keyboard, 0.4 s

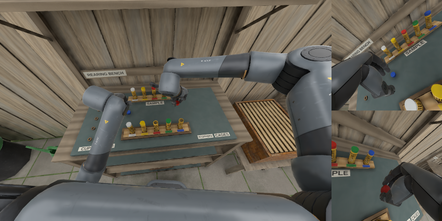R 63 464 410, 0 100 -1, 60 0 80, 19, tips 17 28 124, 25 64 125, 6 65 124, -13 42 57. L -217 464 356, 1 100 -1, 13 -1 -99, 38, tips 17 -19 123, 26 -74 125, 6 -74 124, -13 -40 67. Base. Head 3 53. Camera 621, 0 80 60, 100 0 0

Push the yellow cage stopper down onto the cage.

R> a49 r2 w11 q13 x15 L> a48 w31 e2
